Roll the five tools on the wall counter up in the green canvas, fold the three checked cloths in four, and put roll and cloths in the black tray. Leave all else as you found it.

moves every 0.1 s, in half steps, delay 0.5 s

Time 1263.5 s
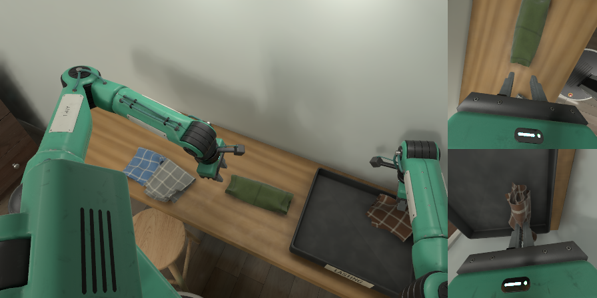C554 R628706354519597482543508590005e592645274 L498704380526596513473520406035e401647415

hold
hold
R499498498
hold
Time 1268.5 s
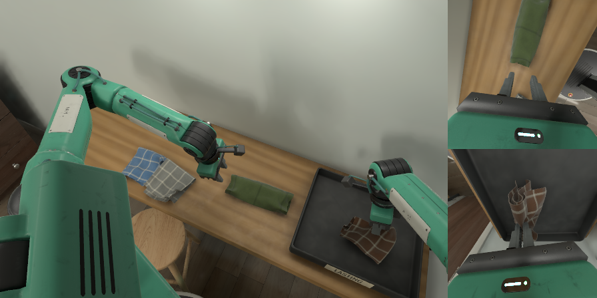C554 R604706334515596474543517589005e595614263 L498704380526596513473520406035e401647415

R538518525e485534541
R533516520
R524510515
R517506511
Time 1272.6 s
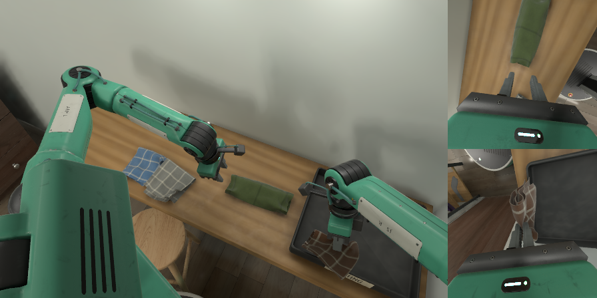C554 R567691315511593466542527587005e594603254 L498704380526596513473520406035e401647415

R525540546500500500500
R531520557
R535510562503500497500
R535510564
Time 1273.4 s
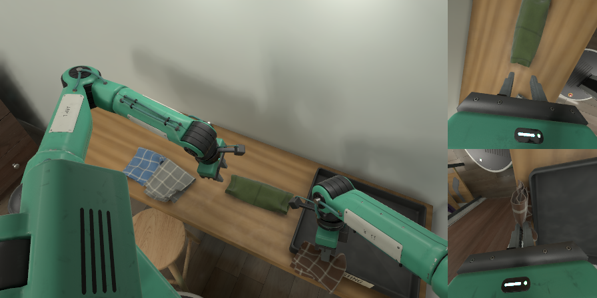C554 R566706318509593464542529586005e595611261 L498704380526596513473520406035e401647415

R547524537503500497500
R542522528
R534516518
R524510508502500499500
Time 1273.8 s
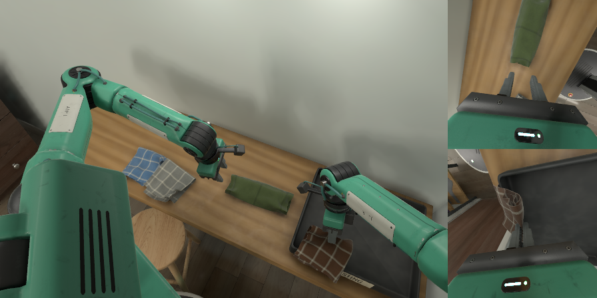C554 R575710331510593466542527587005e593616268 L498704380526596513473520406035e401647415

R514504504
hold
hold
hold
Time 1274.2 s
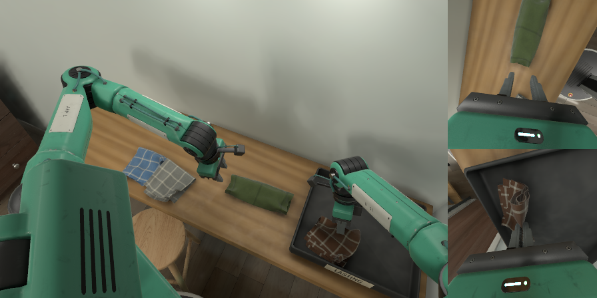C554 R584715339511594467543525587005e591621274 L498704380526596513473520406035e401647415

R511500496
R528500495502500499500
R546504492
R557506493502500499500
R564506495504500499500
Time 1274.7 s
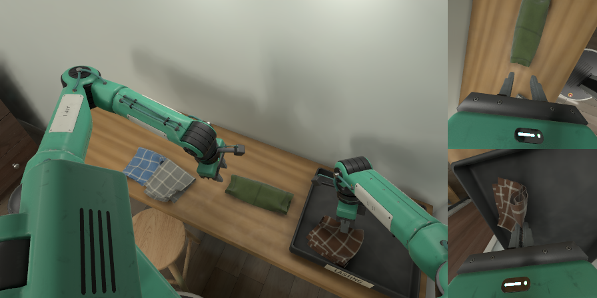C554 R587716340512594468543524587005e591623274 L498704380526596513473520406035e401647415

R563504497
R561504500503500497500
R564506501503500497500
R566506500503500497500e498516507
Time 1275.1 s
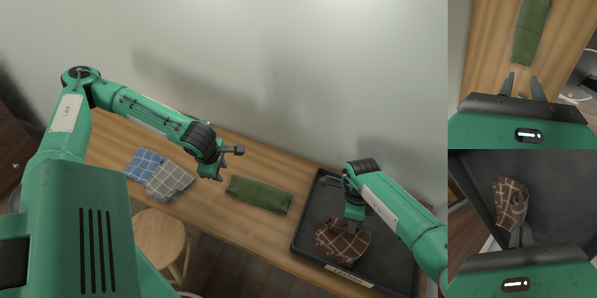C554 R595717340512594469543523587005e592624272 L498704380526596513473520406035e401647415

R566504502504500499500e497518510
R564504507504500499500e493520517
R558506514503500497500
R551508524505498496500
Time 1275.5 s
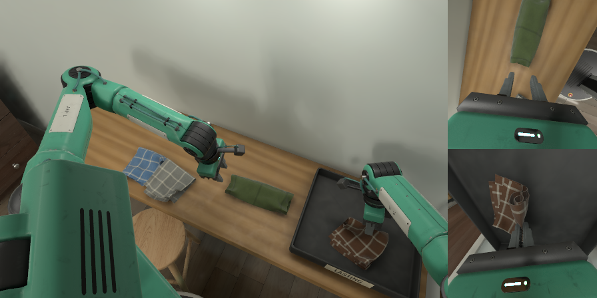C554 R607719340513595471543521588005e593626271 L498704380526596513473520406035e401647415

R544512533505498496500
R541512543505500496500
R534514548505500496500
R527516546505500496500
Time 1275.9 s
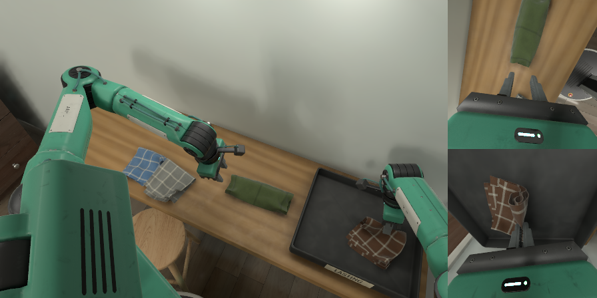C554 R621720342513595473543519588005e593629272 L498704380526596513473520406035e401647415

R520514540505500496500
R515510531505500496500
R509508520
R505504507
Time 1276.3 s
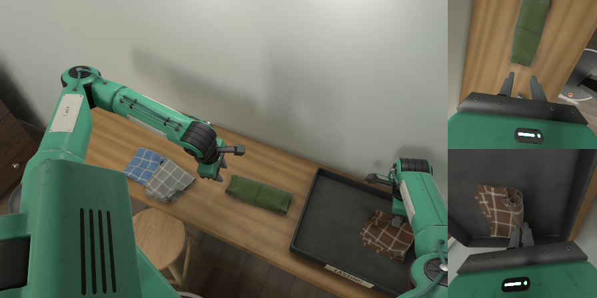C554 R631723350515596477543515589005e589636280 L498704380526596513473520406035e401647415

R500500500502500499500
hold
hold
hold
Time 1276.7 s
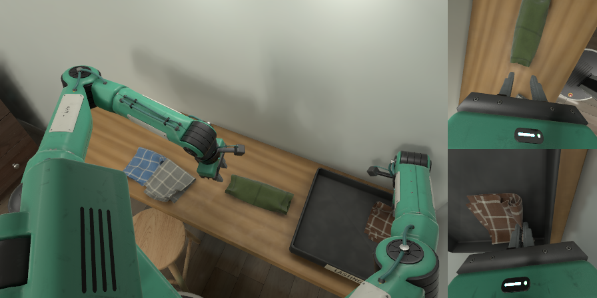C554 R635726358517596480543511589005e581645291 L498704380526596513473520406035e401647415

R499500498502500499500
R502500499504500499510
R502500499504500499509
hold
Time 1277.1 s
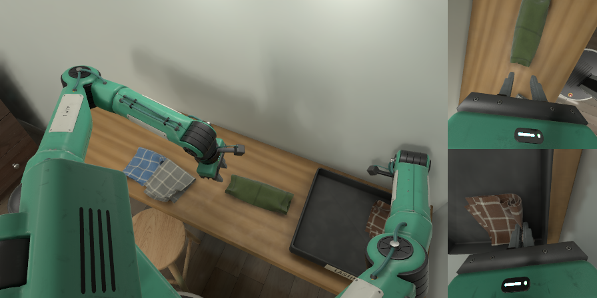C554 R635726359518596480544510589005e579647293 L498704380526596513473520406035e401647415

hold
R496496495500500500514
hold
hold
hold
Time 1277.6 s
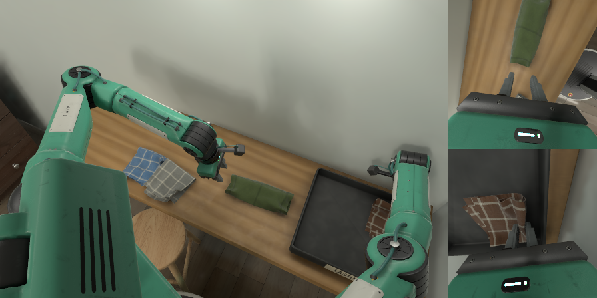C554 R636727360518597482544508590014e579648293 L498704380526596513473520406035e401647415

R496496495
R493482498
R492466501500500500504
R491456503
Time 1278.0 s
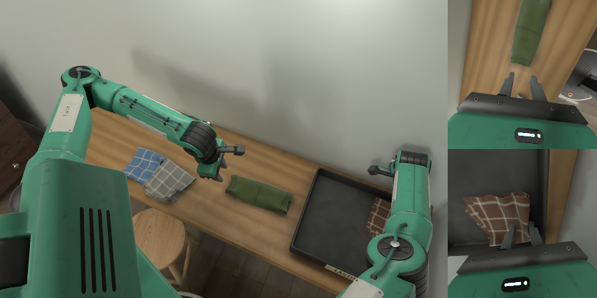C554 R636727360518597482544509590028e579648293 L498704380526596513473520406035e401647415

R491454503
R484452497506500500500
R478446491510500499504
R476442487513500500500
R477444489513500500500
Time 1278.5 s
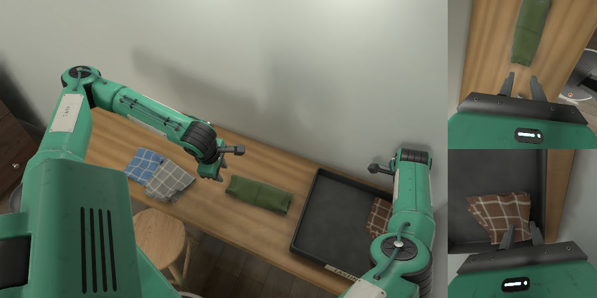C554 R635724361518597482544509590032e580645292 L498704380526596513473520406035e401647415

R485464493509500501500
hold
hold
hold
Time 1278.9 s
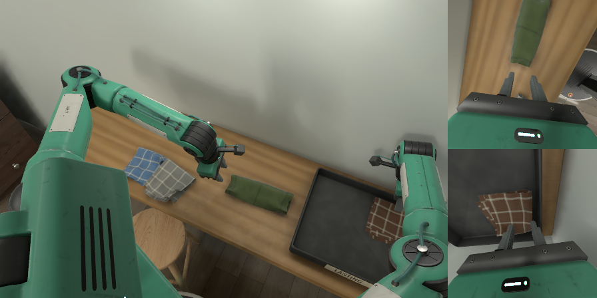C554 R633714361519597485544505590036e585635286 L498704381526596513473520406035e401647415

hold
hold
hold
R501498496
